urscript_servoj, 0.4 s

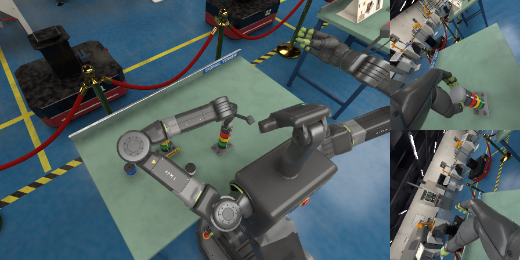R joints 50 116 27 133 -84 65 -20, 291 -268 563, 80 59 7, 59 -76 -26, 96, tips 15 -12 123, 21 106 124, 4 106 125, -13 107 122, -28 104 102. L joints 116 28 -85 125 89 -64 47, 323 -40 219, 0 0 -100, -54 84 0, 42, tips 16 -18 124, 25 -74 125, 6 -75 125, -10 -43 56, -22 -42 51. Torso joints 258. Base. Camera -59 383 970, 47 -31 -83, -54 -84 1
servoj([0.8675, 2.0181, 0.4635, 2.3153, -1.4660, 1.1430, -0.3507]) # right
rq_move(0) # right
set_thumb([0.015, -0.012, 0.123]) # right
set_index([0.021, 0.106, 0.124]) # right
set_middle([0.004, 0.106, 0.125]) # right
set_ring([-0.013, 0.107, 0.122]) # right
set_little([-0.028, 0.104, 0.102]) # right
servoj([2.0307, 0.4910, -1.4865, 2.1868, 1.5482, -1.1106, 0.8170]) # left
rq_move(144) # left
set_thumb([0.016, -0.018, 0.124]) # left
set_index([0.025, -0.074, 0.125]) # left
set_middle([0.006, -0.075, 0.125]) # left
set_ring([-0.010, -0.043, 0.056]) # left
set_little([-0.022, -0.042, 0.051]) # left
set_torso([0.258])
set_base([0.000, 0.000, 0.0000])

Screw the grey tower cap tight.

servoj([0.8657, 2.0258, 0.4707, 2.3043, -1.4573, 1.1419, -0.3568]) # right
servoj([1.9260, 0.5188, -1.4159, 2.0846, 1.7744, -1.0656, 0.2539]) # left
rq_move(184) # left
set_thumb([0.016, -0.050, 0.114]) # left
set_index([0.023, -0.059, 0.121]) # left
set_middle([0.006, -0.060, 0.120]) # left
set_torso([0.255])
